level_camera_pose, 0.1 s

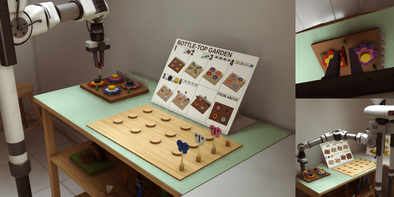R -240 497 1725, 2 100 1, 78 -2 63, 20. Base. Camera 601, 0 37 93, 100 0 0
R440624681502600501578498563020 B500500500

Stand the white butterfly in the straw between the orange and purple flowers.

hold
